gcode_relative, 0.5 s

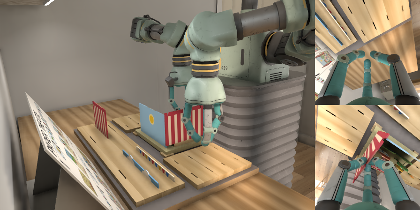R 417 96 150, 0 4 -100, 0 -100 -4, 0, tips 0 -10 146, 5 4 145, -5 4 145. L 510 305 157, 1 0 -100, -100 0 -1, 16, tips 0 16 147, 14 -8 147, -14 -8 146. Base. Camera 878 736 408, -47 -83 -28, -86 50 -4

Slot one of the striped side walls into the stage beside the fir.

T1 G91 G1 X0.5 Y-0.3 Z-11.1 A-1.4 B0.1 C0.2 S9.6
T2 G91 G1 X0.0 Y0.0 Z0.0 A0.0 B0.0 C0.0 S15.4
